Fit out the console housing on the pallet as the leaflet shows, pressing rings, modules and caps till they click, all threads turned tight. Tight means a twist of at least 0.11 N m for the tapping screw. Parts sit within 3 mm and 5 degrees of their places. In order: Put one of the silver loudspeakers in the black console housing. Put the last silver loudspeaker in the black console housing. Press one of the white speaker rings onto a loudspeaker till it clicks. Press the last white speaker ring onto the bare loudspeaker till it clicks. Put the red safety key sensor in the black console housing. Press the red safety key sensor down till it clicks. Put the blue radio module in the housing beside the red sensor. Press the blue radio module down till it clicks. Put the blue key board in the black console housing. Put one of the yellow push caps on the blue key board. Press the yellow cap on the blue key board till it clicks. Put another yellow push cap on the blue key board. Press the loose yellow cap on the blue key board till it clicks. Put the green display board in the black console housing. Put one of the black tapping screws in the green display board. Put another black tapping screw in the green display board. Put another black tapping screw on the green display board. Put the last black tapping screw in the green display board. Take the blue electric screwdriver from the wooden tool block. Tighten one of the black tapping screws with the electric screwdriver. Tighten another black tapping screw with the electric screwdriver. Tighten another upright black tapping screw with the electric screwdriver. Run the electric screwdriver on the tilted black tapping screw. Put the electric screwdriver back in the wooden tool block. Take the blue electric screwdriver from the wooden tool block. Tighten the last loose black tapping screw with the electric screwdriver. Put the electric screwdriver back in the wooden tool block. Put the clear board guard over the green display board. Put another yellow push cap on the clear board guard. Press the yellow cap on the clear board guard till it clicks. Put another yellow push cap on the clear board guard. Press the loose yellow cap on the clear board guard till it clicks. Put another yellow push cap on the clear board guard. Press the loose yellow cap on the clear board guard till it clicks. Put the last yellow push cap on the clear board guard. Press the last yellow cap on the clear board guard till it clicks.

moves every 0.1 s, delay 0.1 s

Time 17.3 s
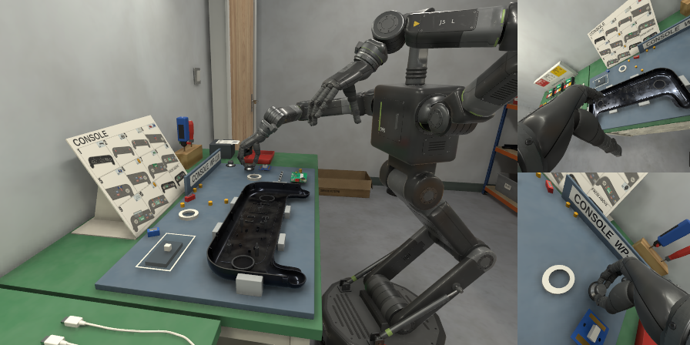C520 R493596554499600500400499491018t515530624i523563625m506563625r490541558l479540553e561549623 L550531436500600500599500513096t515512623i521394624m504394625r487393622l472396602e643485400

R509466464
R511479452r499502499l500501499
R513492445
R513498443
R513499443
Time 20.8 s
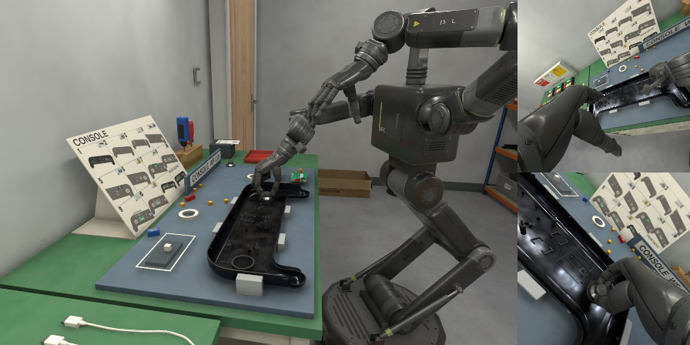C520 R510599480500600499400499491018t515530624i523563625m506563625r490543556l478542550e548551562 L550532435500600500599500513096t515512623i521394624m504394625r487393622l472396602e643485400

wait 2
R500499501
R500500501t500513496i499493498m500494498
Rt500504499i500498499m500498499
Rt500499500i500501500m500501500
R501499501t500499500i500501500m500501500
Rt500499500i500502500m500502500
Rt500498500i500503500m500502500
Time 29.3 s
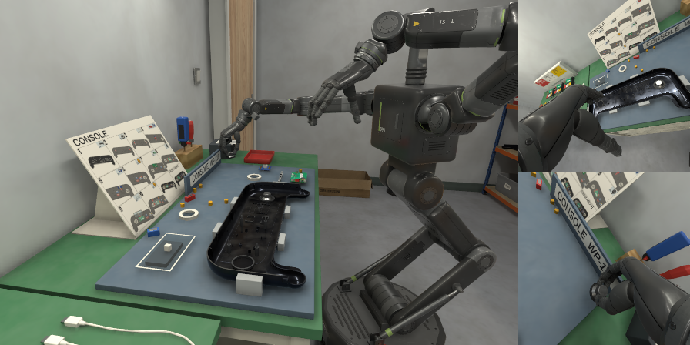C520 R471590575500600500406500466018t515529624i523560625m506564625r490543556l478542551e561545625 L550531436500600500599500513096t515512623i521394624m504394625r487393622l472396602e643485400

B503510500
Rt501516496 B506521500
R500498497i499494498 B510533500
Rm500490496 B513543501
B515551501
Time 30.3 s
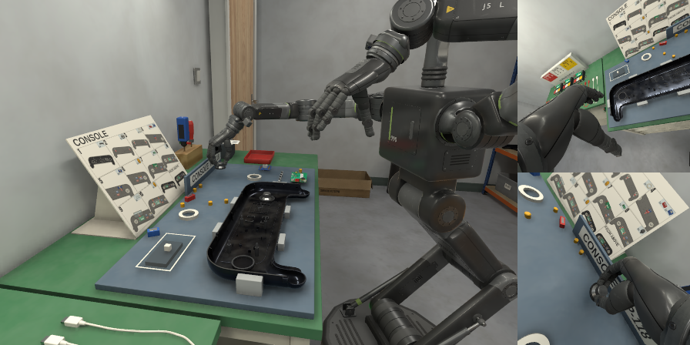C520 R464590532500600500406500465018t515529624i524560625m507563625r490543556l478542551e555545584 L543531392500600500599500513096t515512623i521394624m504394625r487393622l472396602e637485360

B516553500
B514547501
B510538501
B508527500
B505516500
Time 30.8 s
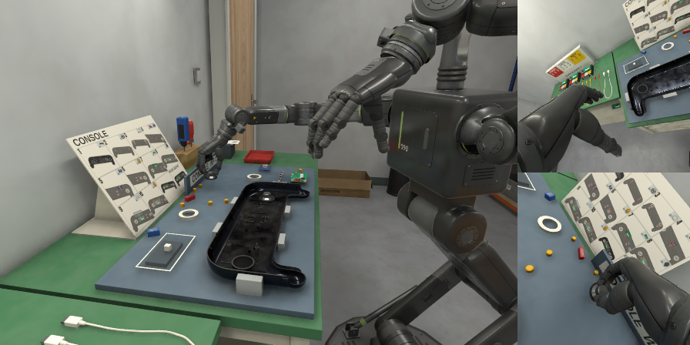C520 R460590504500600501406500465018t515529624i524560625m507563625r490543556l478542551e550545556 L539532365500600501599500513096t515512623i521394624m504394625r487393622l472396602e634485332

hold
hold
hold
hold
hold
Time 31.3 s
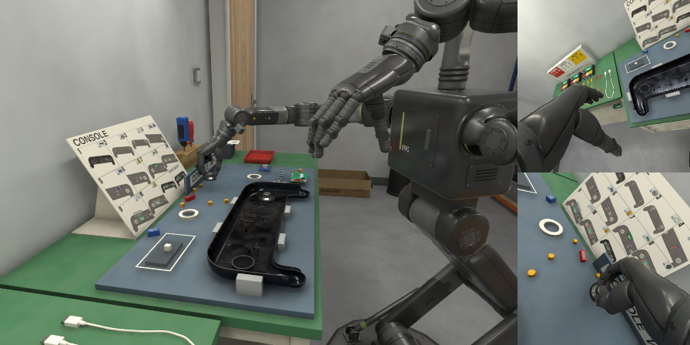C520 R460590503500600500406500465018t515529624i524560625m507563625r490543556l478542551e549545552 L539531364500600500599500513096t515512623i521394624m504394625r487393622l472396602e633485328

hold
hold
hold
hold
R502491491
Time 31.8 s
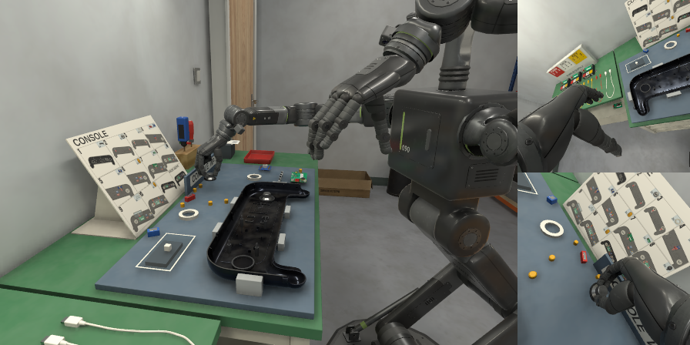C520 R460590502500600500406500465018t515529624i524560625m507563625r490543556l478542551e549545552 L539531363500600500599500513096t515512623i521394624m504394625r487393622l472396602e633485328

R504484480500499500500
R510484463500497500500
R515490453500496500500
R519495445500496500500
R519497445500497500500
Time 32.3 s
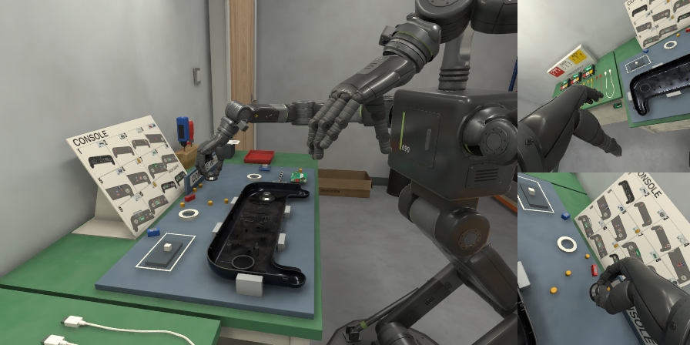C520 R464585487500600500408500462018t515529624i524560625m507563625r490543556l478542551e547543548 L539531363500600500599500513096t515512623i521394624m504394625r487393622l472396602e633485328

R519499445500497500500
R519499445500496500500
R519499445500496500500
R519499446500496500500
R519499446499496500500
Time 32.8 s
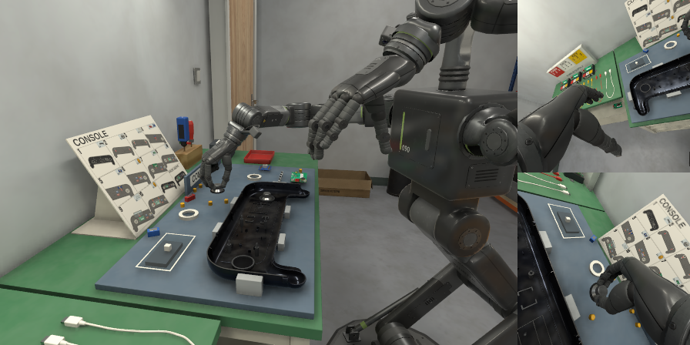C520 R474585456500600500410500456018t515529624i524560625m507563625r490543556l478542551e539543533 L539532363500600500599500513096t515512623i521394624m504394625r487393622l472396602e633485328

R519498446499496500500i499495498m499489495
R518498447500497500500
R518498447500497500500
R519499446500496500500
R519499446500496500500
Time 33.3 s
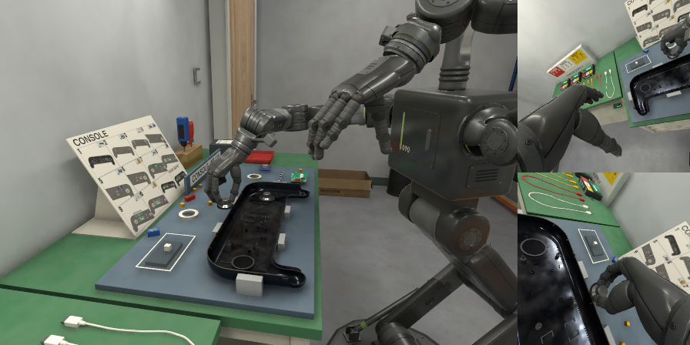C520 R482585432500600500413500451018t515529624i524560625m506563625r490543556l478542551e535543518 L539532363500600500599500513096t515512623i521394624m504394625r487393622l472396602e633485328

R519499447500496500500
R519498447499496500500
R518498447499496501500
R518500448499497501500
R517510453500497500500
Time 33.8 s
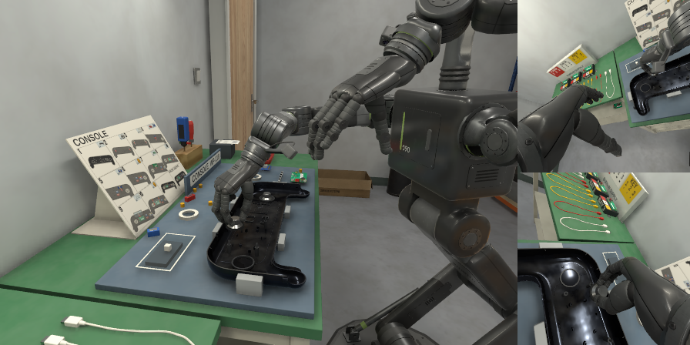C520 R491585404500600500417500445018t515529624i524560625m506563625r490543556l478542551e534542496 L539532363500600500599500513096t515512623i521394624m504394625r487393622l472396602e633485328

R514521462500497500500e508502463
R508526478
R503523491
R501514500
hold
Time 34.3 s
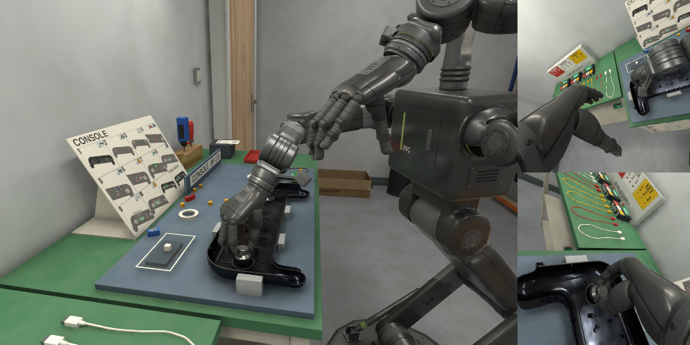C520 R495596390500600500418500442018t515529624i524560625m506563625r490543556l478542551e537544481 L539532363500600500599500513096t515512623i521394624m504394625r487393622l472396602e633485328

R501499501
hold
hold
hold
hold
hold
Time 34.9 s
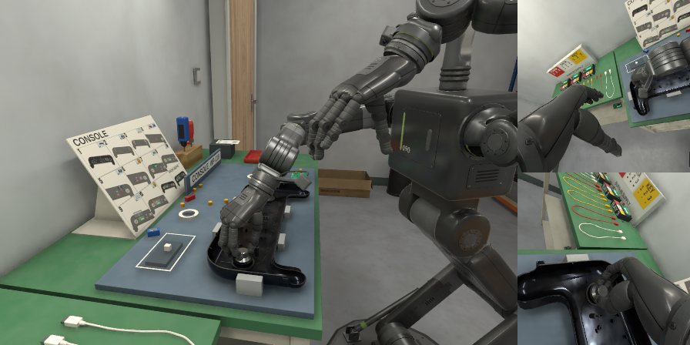C520 R495596390500600500418500442018t515529624i524560625m506563625r490543556l478542551e537545481 L539532363500600500599500513096t515512623i521394624m504394625r487393622l472396602e633485328

hold
R501498502
Rt501517495i500496499
R501498502
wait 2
R501502501501500500500
R501504501502500499500
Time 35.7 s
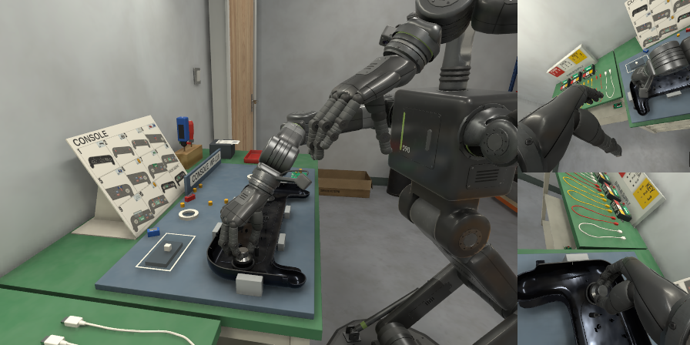C520 R495596391500600500418500442018t515529624i524560625m506563625r490543556l478542551e537545482 L539532363500600500599500513096t515512623i521394624m504394625r487393622l472396602e633485328

R501504501
R500502501
R500502501
R501501501
hold
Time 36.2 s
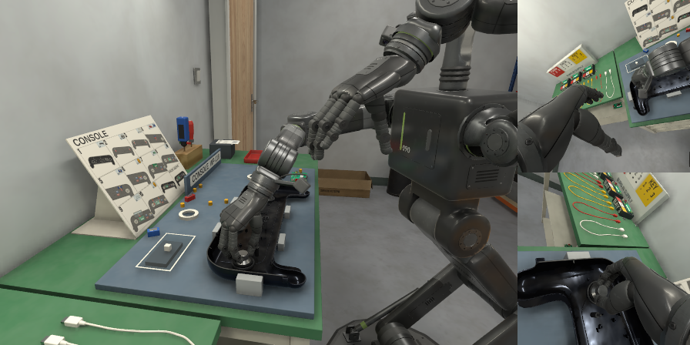C520 R495599391501600502418502442018t515529624i524560625m506563625r490543556l478542551e538545480 L539532363500600500599500513096t515512623i521394624m504394625r487393622l472396602e633485328

hold
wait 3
R501500502
Rt501512496i499497499m499491496
R501500501t500504499i500499500m500497499
Rt500499500i500501500m500501500
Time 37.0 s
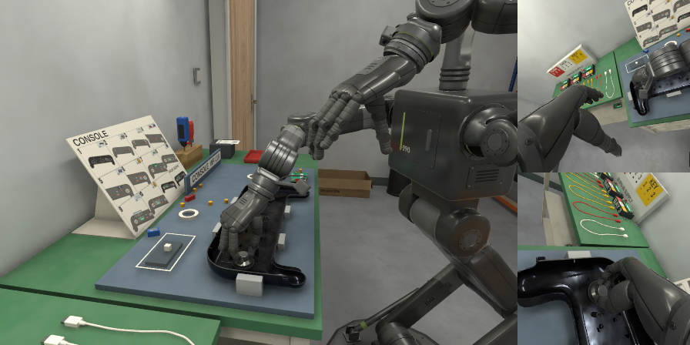C520 R495599391501600502418502442018t515529624i524560625m506563625r490543556l478542551e538546480 L539532363500600500599500513096t515512623i521394624m504394625r487393622l472396602e633485328

Rt500499500i500501500
Rt500498500i500502500m500502500
Rt500498500i500502500m500502500
Rt500496500i500506500m500505500r500499501l500499501
Rt500497500i500506500m500504500r500499502l500500503
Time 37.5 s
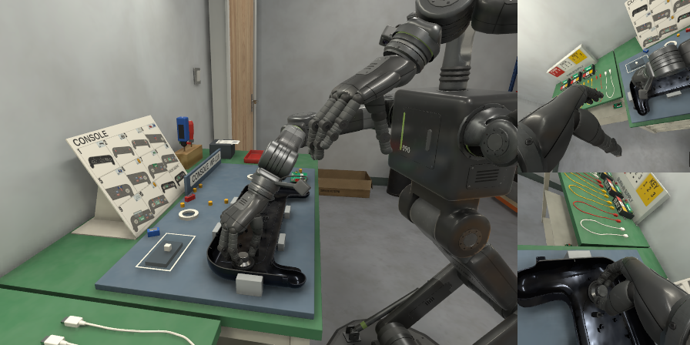C520 R495599391501600502418502442024t515526624i524563625m506566625r490543556l478542551e538546480 L539532363500600500599500513096t515512623i521394624m504394625r487393622l472396602e633485328

Rr500498506l500499503
Ri499503500r500499504l501498506
R501497501t500498500i499503500m500502500l501499503
R500488502t500493500i500508500m500508500r500498503l500500503
R498477504t500488500i500513500m500513500r500498503l500500502
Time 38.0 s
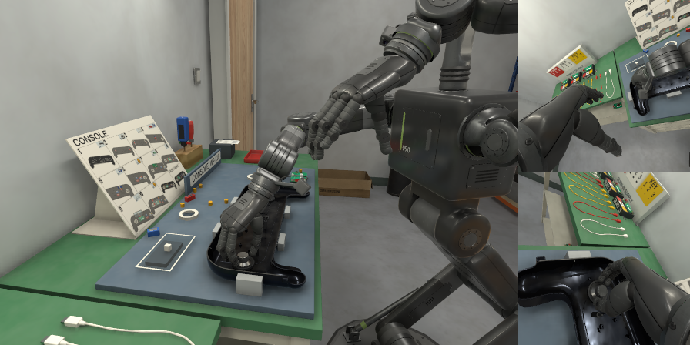C520 R495598391501600502418502442036t515521624i524572625m506573625r490540562l478540557e538545480 L539532363500600500599500513096t515512623i521394624m504394625r487393622l472396602e633485328

R492467513500502500500t500484500i500516500m500516500r500499503
R485464523500503500500i500512500
R476474535500504500500r500501501l501500501
R471488543500505500500r500501501
R467497548499506500500r500501501l501499501
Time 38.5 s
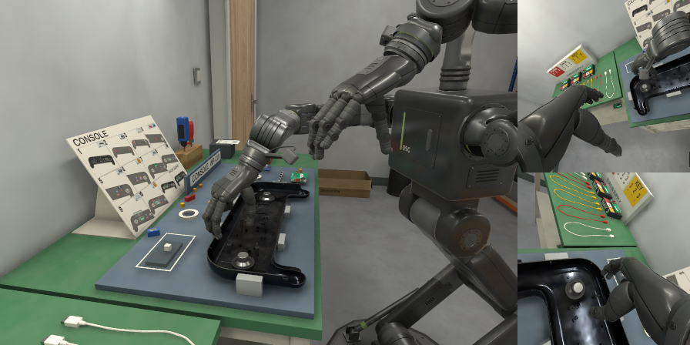C520 R488585401501600502416502446068t515506624i524589625m506588625r490540565l479540559e535538487 L539531363500600500599500513096t515512623i521394624m504394625r487393622l472396602e633485328

R467498547499506500500
R467499547500506500500
R468499546500506501500
R468499546499506501500
R468499547499506501500
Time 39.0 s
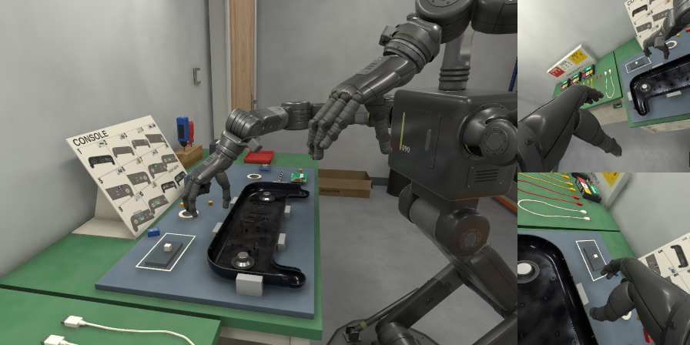C520 R471585424500600501411501455069t515505624i524589625m506589625r490540566l479539560e533538501 L539532363500600500599500513096t515512623i521394624m504394625r487393622l472396602e633485328

R467499547500506500500
R467500547500506500500
R470508543500505500500
R475517537500504501500
R484522524500503501500
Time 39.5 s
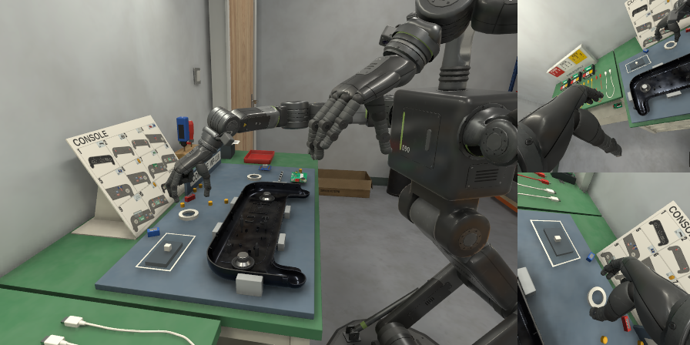C520 R455587446501600500407501463069t515505624i524589625m506589625r490540566l479539560e534539510 L539532363500600500599500513096t515512623i521394624m504394625r487393622l472396602e633485328

R493521512
R499513503
hold
R501499500
hold
hold
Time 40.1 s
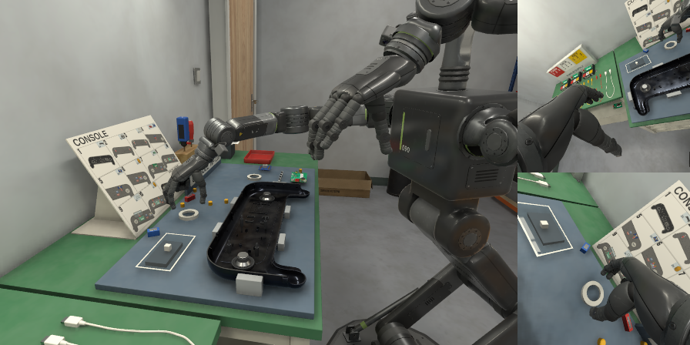C520 R452594450500600500406500465069t515505624i524589625m506589625r490540566l479539560e534543511 L539532363500600500599500513096t515512623i521394624m504394625r487393622l472396602e633485328

hold
R501505501
R501511501
R501516501
R501515501
R501511501
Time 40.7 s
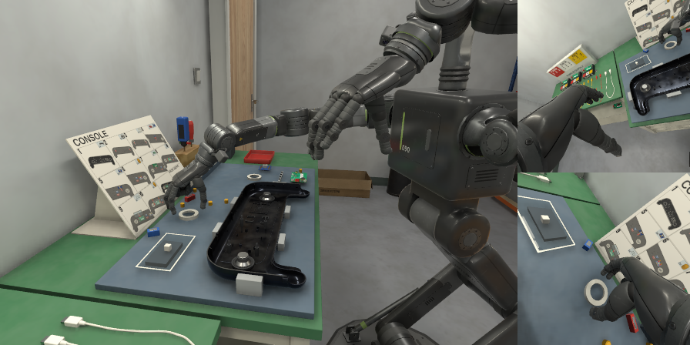C520 R452599450500600500406500465069t515505624i524589625m506589625r490540566l479539560e534545510 L539532363500600500599500513096t515512623i521394624m504394625r487393622l472396602e633485328

R501507500499500500500
hold
R501500501
hold
Rt500505500i500494500m500495500
hold
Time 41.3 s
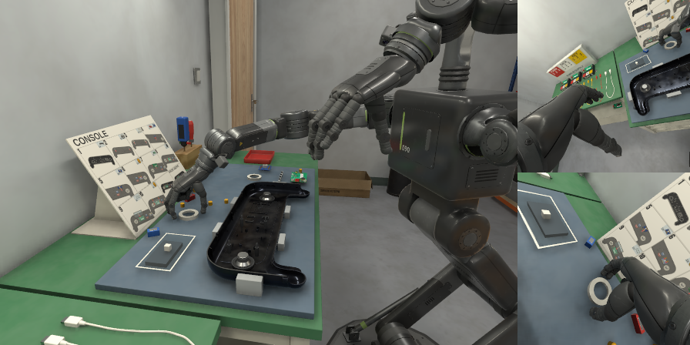C520 R452602450500600500406500465068t515505624i524589625m506588625r490540566l479539560e535547510 L539532363500600500599500513096t515512623i521394624m504394625r487393622l472396602e633485328

Rt500505500i500494500m500495500
Rt500504500i500495500m500495500
Rt500504500i500495500m500495500
Rt500504500i500495500m500495500
Rt500504500i500495500m500495500
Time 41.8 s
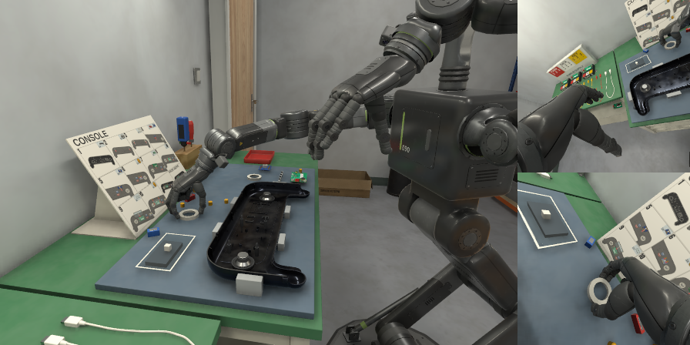C520 R452602450500600500406500465052t515512624i524579625m506580625r490540566l479539560e535547510 L539532363500600500599500513096t515512623i521394624m504394625r487393622l472396602e633485328

Rt500499500i500499500m500499500
Rt500507500i499498500m500498500l500500499
Rt501516498i499494499m500495498r500500497l500500497
Rt502522497i499491499m500491498l501500497
Ri499490499r500500497
Rt501521496i499488498m500489497r500500497l501501497
hold
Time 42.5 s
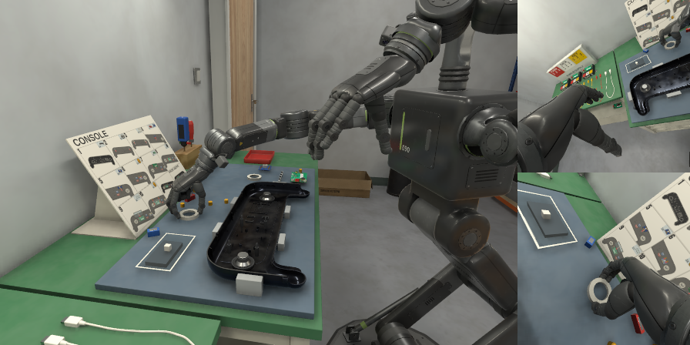C520 R452602450500600500406500465048t515515624i524577625m506578625r490540563l479539557e535547510 L539532363500600500599500513096t515512623i521394624m504394625r487393622l472396602e633485328

Rr500500497l500500498
Rm499489498r500501497l500500498
hold
R501497501
R502487502r500501498l500501498
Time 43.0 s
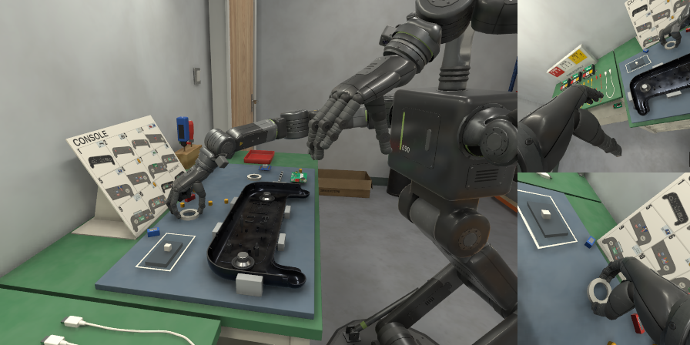C520 R452602450500600500406500465048t515514624i524577625m506577625r490541559l479540553e535547510 L539532363500600500599500513096t515512623i521394624m504394625r487393622l472396602e633485328

R506474504
R516461509e501486525
R527458515r499501499l500501499
R540468522
R549483526
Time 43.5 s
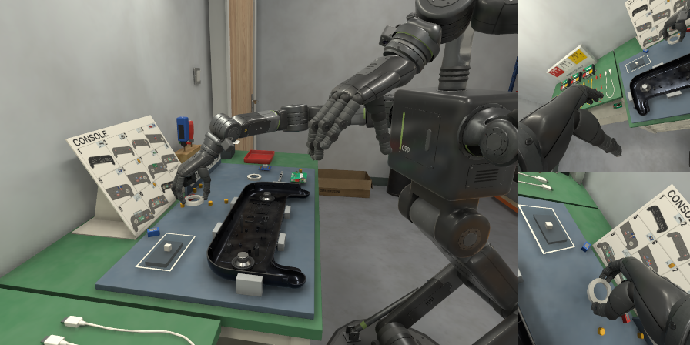C520 R457589453500600500406500465047t515514624i524577625m506577625r490542556l478541551e535542519 L539532363500600500599500513096t515512623i521394624m504394625r487393622l472396602e633485328

R555494529
R556498529
R557501528
R556501528
R556500528
